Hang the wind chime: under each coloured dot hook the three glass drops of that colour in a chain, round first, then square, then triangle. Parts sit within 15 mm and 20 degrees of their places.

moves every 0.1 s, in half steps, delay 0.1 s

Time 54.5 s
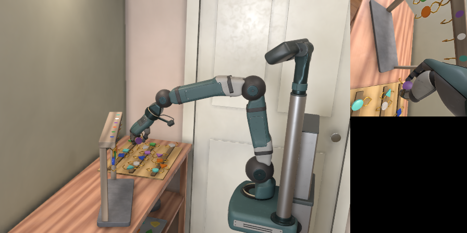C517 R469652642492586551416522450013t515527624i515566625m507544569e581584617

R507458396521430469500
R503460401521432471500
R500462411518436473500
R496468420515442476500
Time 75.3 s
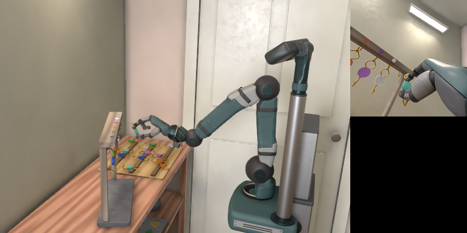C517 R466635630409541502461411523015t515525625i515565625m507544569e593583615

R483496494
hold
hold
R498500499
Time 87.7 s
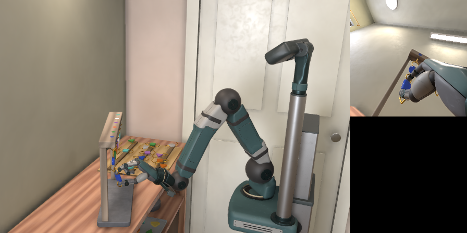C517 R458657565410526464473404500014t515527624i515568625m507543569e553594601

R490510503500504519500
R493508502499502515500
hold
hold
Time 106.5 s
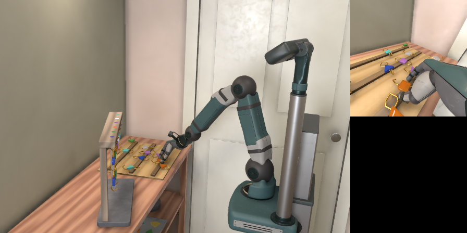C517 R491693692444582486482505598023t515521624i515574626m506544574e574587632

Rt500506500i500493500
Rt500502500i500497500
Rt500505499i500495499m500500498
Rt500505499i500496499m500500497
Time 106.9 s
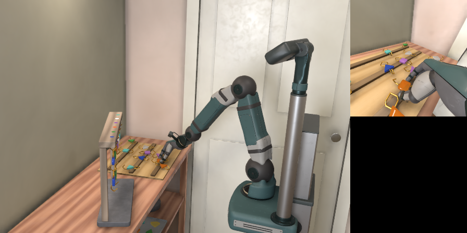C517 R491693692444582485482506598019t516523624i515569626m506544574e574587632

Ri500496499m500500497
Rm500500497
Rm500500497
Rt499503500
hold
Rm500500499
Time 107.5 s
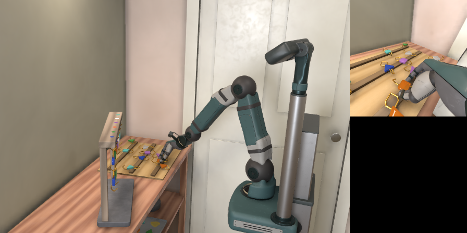C517 R491693692444582485482506598015t516525624i515567625m507544569e574587632

R499502502t499504500i500498500
Rt499503500
Rt500501500i500499500
Rt500499500i500501500m500500501
Rt500496500i500503500
Rt500495500i500505500
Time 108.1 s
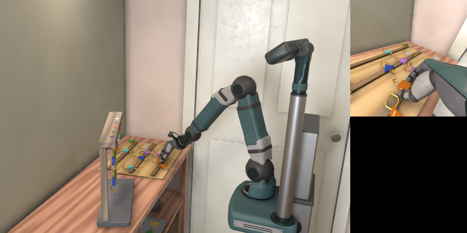C517 R491693692444582485482506598016t516525625i515567625m507544568e574587632

Ri500504500
Rt499496500
hold
Rt499497500
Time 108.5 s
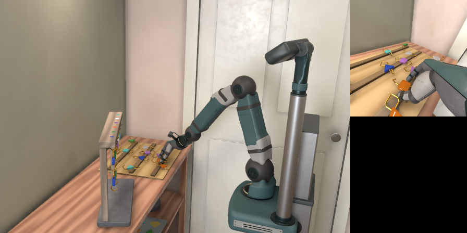C517 R491693692444582485482506598022t517521624i515572625m507544569e574587632

hold
hold
Rt498498500
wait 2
R500494500t498502500i500498500m500500505
R500484500t498504500i500496500m500500502
R500472500501502504500t499504500m499500500
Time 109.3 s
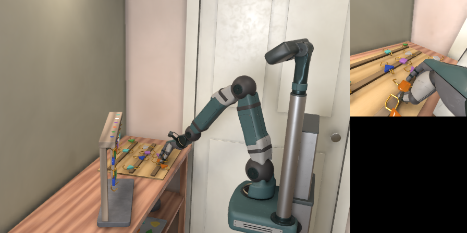C517 R491692692444582485482506598022t515521624i515571625m507544571e574587632

R497468501499504508500t500504500i500497500m500500497
R492480499495512515500t500499500i500502500m500500502
R486496497490516522500m500499503
R488514498492514523500t500498500
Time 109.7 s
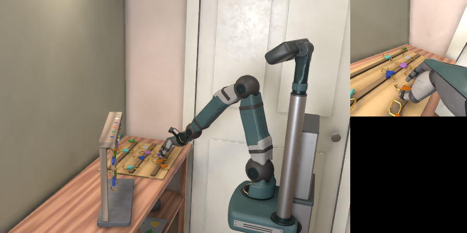C517 R489687692437577487487507599018t515524624i515569625m506544571e577586629

R492526499495510515500m500500502
R496530499
R498524499499502504500
R500516500
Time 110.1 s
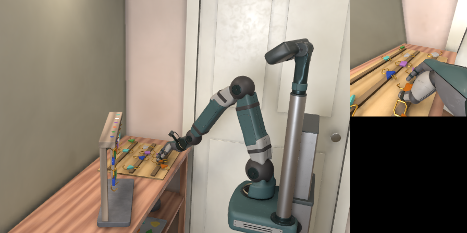C517 R488692692430570488493509599020t515522624i515571625m506543574e572588633

R500512500500500500500
hold
hold
Rt500505500i500495500
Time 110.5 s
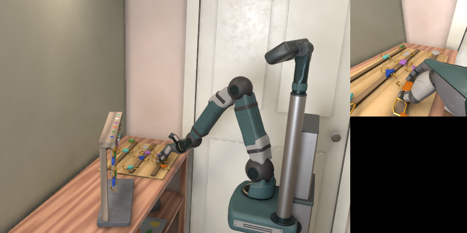C517 R488694691430570488493509599020t515522624i515571625m506543574e571588634

hold
hold
Rt500504500i500495500
Rt500502499i500497499
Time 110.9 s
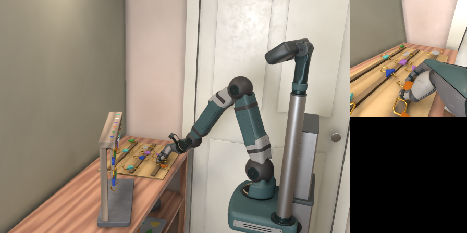C517 R488694692430570488493509599014t516526624i515567626m506543574e571588634

Rt500503499i500496499m500500497
Rt500505499i501495499
Ri500495499m500500497
Rm500500497
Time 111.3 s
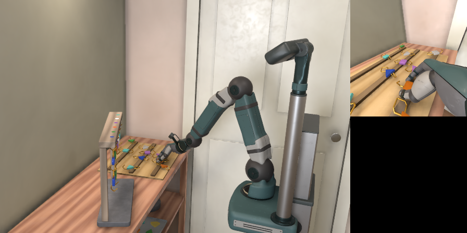C517 R488694692430570488493509599014t515526624i515566625m507543572e571588634

hold
hold
R501488498
R499476496503496499500
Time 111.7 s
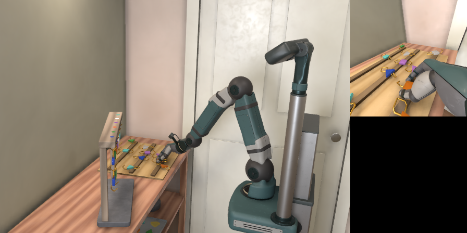C517 R488694692430570488493509599014t515526624i515566625m507543569e571588634

R496460486508490494500
R491452471516480491500
R486452455524468485500
R481460440534460482500
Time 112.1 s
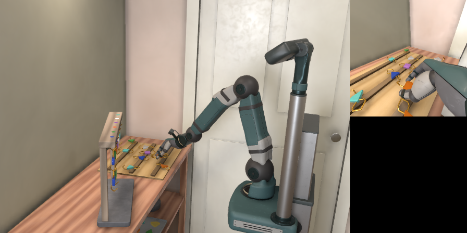C517 R487686688434574487483502599014t515526624i515566625m507543569e576586629

R475472427541450481500
R472480416546444478500
R471482409549440477500
R468484406550438479500
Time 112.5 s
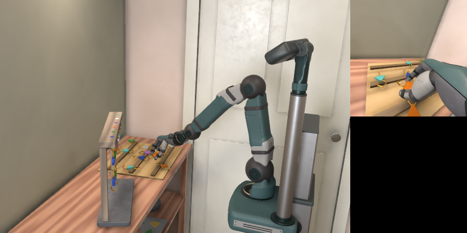C517 R483681673451586491448479583014t515526624i515566625m507543569e582584623

R465482403552438480500
R461480399552438480500
R456472395552436480500
R451468393549436481500
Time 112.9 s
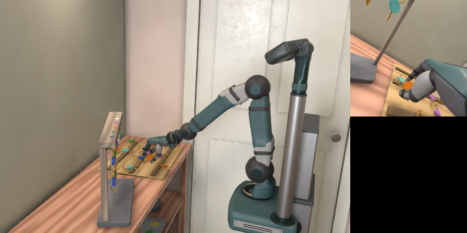C517 R477677655465594506416466542014t515526624i515566625m507543569e585583619

R450462391547436481500
R455460388548436479500
R465460388547434476500
R477462390547434476500
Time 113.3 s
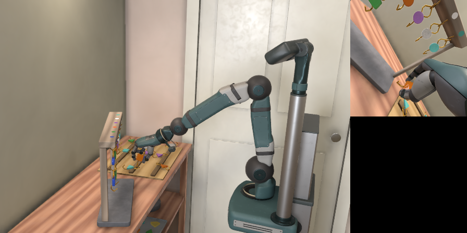C517 R467668632473592527404477482014t515526624i515566625m507543569e586583616

R493464394545434476500
R503466395544434477500t499504499m500500499
R513470398542434477500
R517474404540434478500
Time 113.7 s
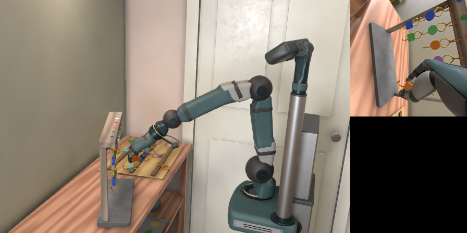C517 R467662615471586542419501442014t515526624i515566625m507543569e586583615

R514476412536440481500
R508478422531446484500
R499484436524456485500
R492488451519466490500
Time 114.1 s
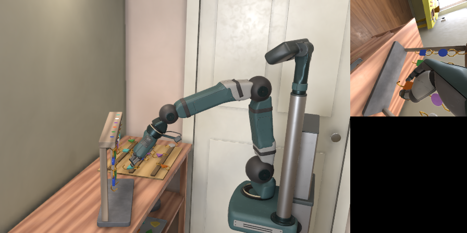C517 R469656598462578549453530417014t515526624i515566625m507543568e584583613

R486492467511478493500
R484494479506488496500
R487498489
R495500496500498500500
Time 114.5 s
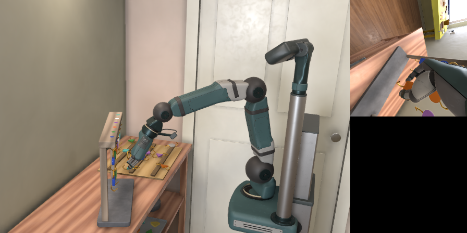C517 R466655594459577550463536414014t515526624i515566625m507543568e580584612

hold
hold
R494500498500498500500
R486502497503496499500
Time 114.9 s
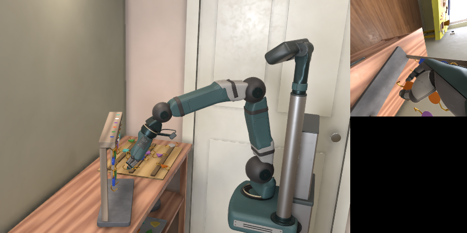C517 R466655594459576550464536414014t515526624i515566625m507543568e579584611

R480502497503496497500
R477504498503494497500
R477504498504494499500
R479506499504494501500
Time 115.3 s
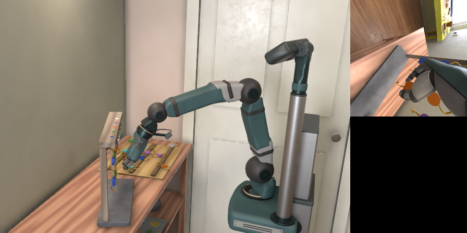C517 R462656593458576550467539414014t515526624i515566625m507543568e575585611

R480506502505492504500
R482510504506490506500
R483510507507488511500
R485512507508486513500
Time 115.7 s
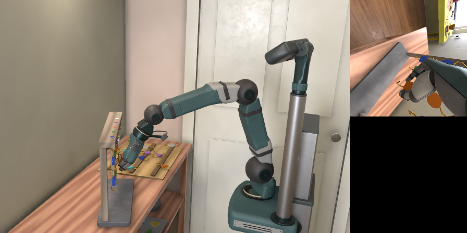C517 R457657593453572550471542414014t515526624i515566625m507543568e572586610

R487510508510484514500
R488510509510484514500
R491508507509488512500
R495504507507490509500
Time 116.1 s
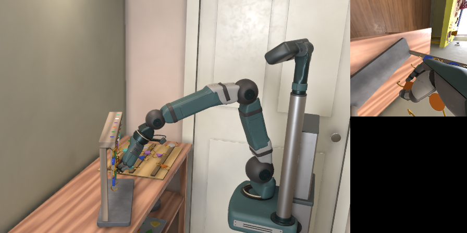C517 R454659595441564549476545414014t515526624i515566625m507543568e572586610

hold
R499500502
hold
hold
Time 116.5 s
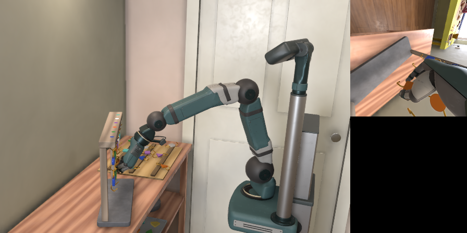C517 R453660595438561549478546414014t515526624i515566625m507543568e573586610

Rt501503499i501497499
Rt500501500i500499500
Rt500499500i500501500
Rt500497500i500503500
Rt500497500i500503500
hold
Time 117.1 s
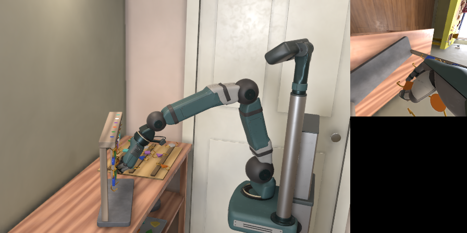C517 R453660595438561549478546414016t515525624i515568625m507543568e572586610

R502500501t500499500i500502500m500500501
R509496499m500500502
R520492497500498500500
R536490496m500500502
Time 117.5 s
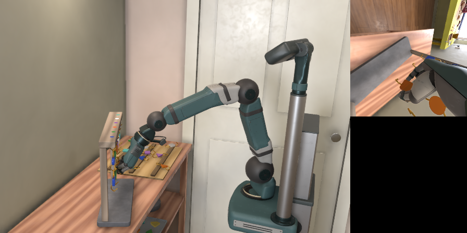C517 R454660595438561549478546414019t515523624i515571625m507543569e573585611

R550492497500496500500m500500502
R563498497
R569504497500496500500m500500502
R556508497m500500502
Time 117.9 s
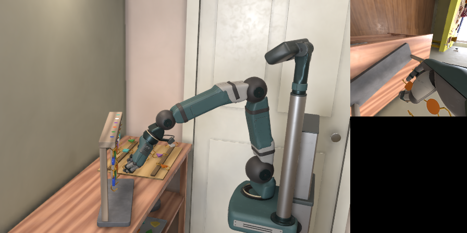C517 R463658595436561548480546414019t515523624i515571625m507543571e582584612

R539506499501498498500
R517504500m499500502
hold
hold
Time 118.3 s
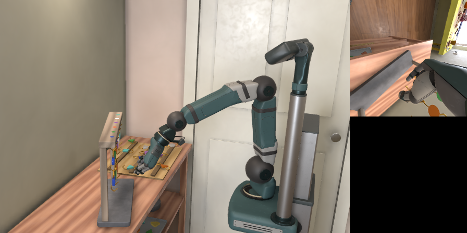C517 R472659594436561546481546413019t515523624i515571625m507543573e590583614

R500500500
hold
R501500503499502502500t501497500i500503500
R500502513495510502500
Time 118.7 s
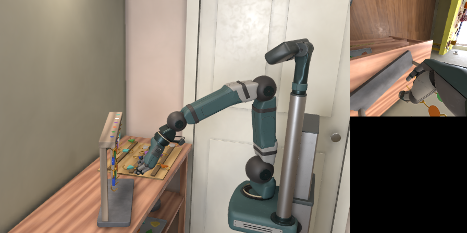C517 R472659594436561547481546413019t515523624i515571625m506543574e590583614

R499504527488520504500t500497500i500502500
R498510548480532510500
R498514565470544513500
R498518584462556516500
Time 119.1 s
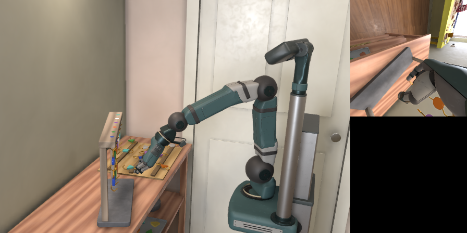C517 R472661599440563549469538413024t515520624i515574625m506543574e591583614

R496520596457562519500
R496522607454564522500
R497524611454566522500
R499526616451564523500
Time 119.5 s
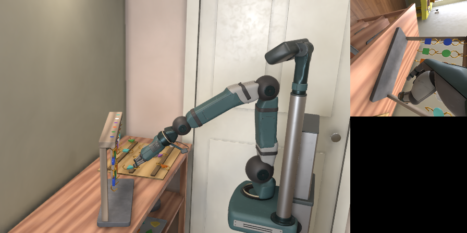C517 R472665618453571552431507428024t515520624i515574625m506543574e593583615

R500528621451564523500
R500530627451564523500
R500532632451564523500
R503534637451564523500
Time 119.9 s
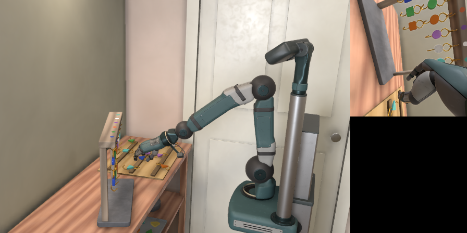C517 R472672644464583542407473475024t515520624i515574625m506543574e586583617

R504532639450562521500
R504528639448562520500
R506522638448562522500
R509514637448562522500
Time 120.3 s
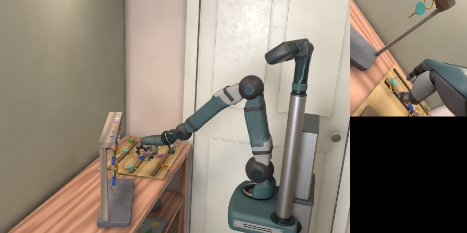C517 R472678666467590527411460522024t515520624i515574625m506543574e578584622

R508508632448560522500
R510504629448558522500
R510502622448558522500
R511504612453552519500
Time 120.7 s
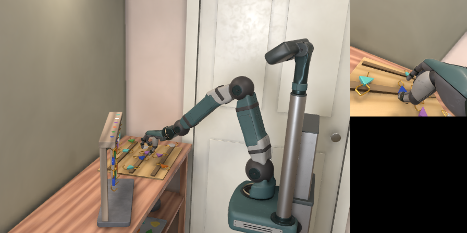C517 R473680694458591505441469575024t515520624i515574625m506543574e570588633

R510508599460546518500
R510514580467538514500
R508520562474530512500
R507522541485520507500
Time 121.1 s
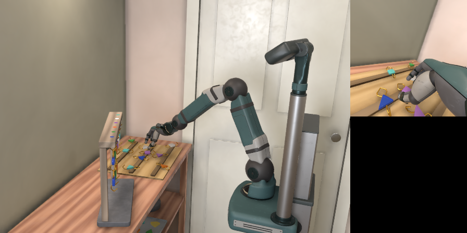C517 R474682712448585495471488595024t515520624i515574625m506543574e566592641

R505522523492510504500
R503514510
hold
hold
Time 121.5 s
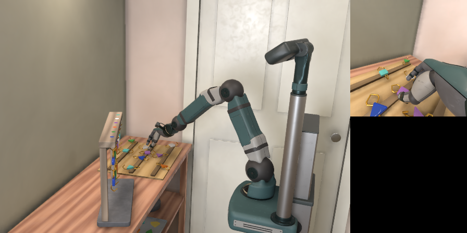C517 R474685716445583494478492597024t515520624i515574625m506543574e564593643

hold
R502510501
R502520501
R500526500
R501526498
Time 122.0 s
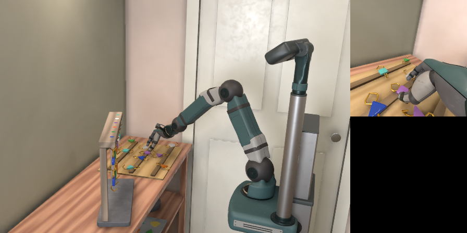C517 R474687716445584494478492597024t515520624i515574625m506543574e563594644

R501524498
R500520500
R500514500
R500508500
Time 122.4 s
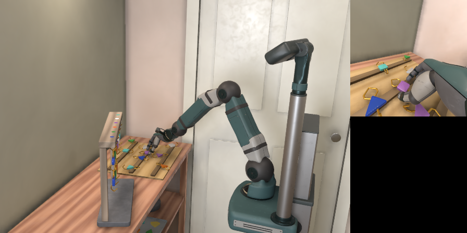C517 R474692716445584494477492597024t515520624i515574625m506543574e562595646

hold
hold
Rt500506500i500494500
Rt500502500i500497500
Rt500504499i500496499m500500498
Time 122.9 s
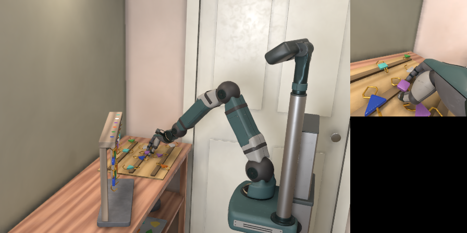C517 R474693716445584494477492597021t515522624i515572626m506543574e561596646

R500502500t500504499i500496499m501500497
Rt500504500m501500497
Rm500500497
Rm500500497
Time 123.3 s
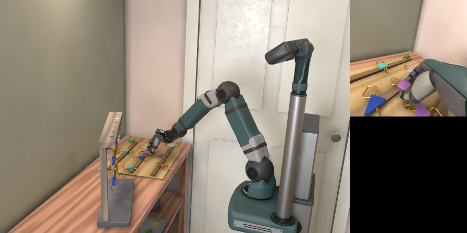C517 R474693716445584494477492597015t515526624i516569625m507543571e561596646

Ri500498500
Rt500502500i500497500m500501498
hold
Ri500496500
Rt500503499
hold
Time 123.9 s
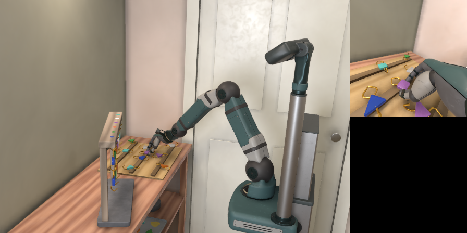C517 R475693716445584494477492597015t515526624i516568625m506544568e561596646

R500500500t500504499i500495499
R501492498
R499480496499500502500t500503500
R499462485500500506500
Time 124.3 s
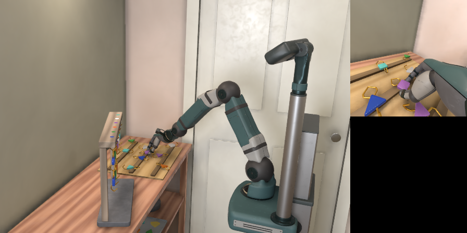C517 R475692715445583494478492597014t515527624i515568625m506544568e562595645

R498452470500500511500
R498452446498500516500
R495458424496500522500
R494468398494500530500
